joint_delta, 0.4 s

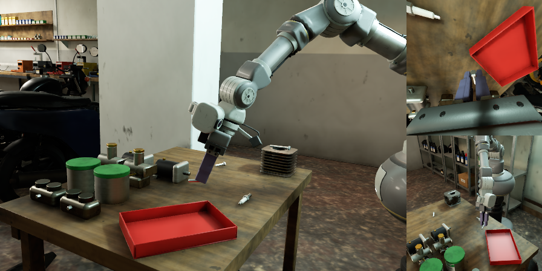R joints -25 57 22 81 -36 27 38, 542 418 91, 26 24 -93, -45 89 10, 13. Torso joints 119. Camera 155 1111 356, 48 -86 -20, -87 -49 4

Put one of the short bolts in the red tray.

R430586495406507501516487
